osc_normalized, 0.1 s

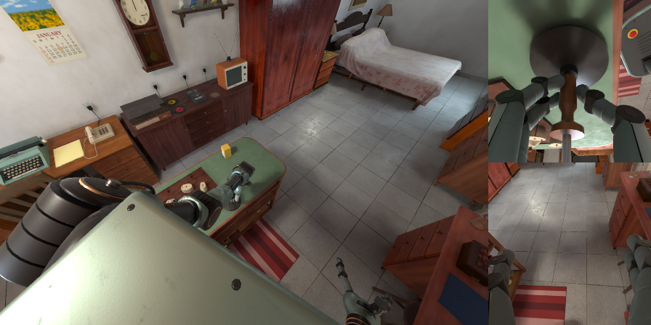R 329 -298 244, 85 -18 -50, -23 -97 -3, 126, tips 0 -75 146, 12 74 147, -12 74 147. L 436 294 61, -30 23 -93, -62 -78 0, 11, tips 0 15 145, 12 -14 147, -12 -13 147. Base. Head 30 52. Camera 117 13 907, 53 32 -78, 50 -87 -1

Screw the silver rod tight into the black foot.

[0.000, 0.000, 0.000, 0.000, 0.000, 0.000, -1.00, 0.000, 0.000, 0.000, 0.000, 0.000, 0.000, 0.000, 0.000, 0.000, -0.004, 0.001, 0.001, 0.001, 0.001, -0.354, 1.00, 0.000, 0.000, 0.000, 0.000, 0.000, 0.000, 0.000, 0.000, 0.000, 0.000, 0.000, 0.000, 0.000, 0.000]
